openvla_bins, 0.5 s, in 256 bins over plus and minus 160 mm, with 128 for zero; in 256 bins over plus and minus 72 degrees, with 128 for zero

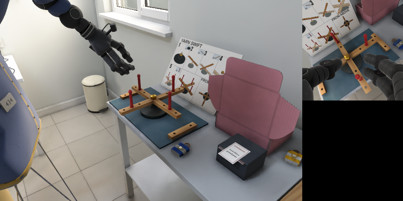R -92 -148 905, 67 51 54, 2 72 -70, 40, tips 0 -32 176, 15 30 178, -15 31 178. Base. Camera 617, -4 -86 -50

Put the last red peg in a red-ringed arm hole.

done
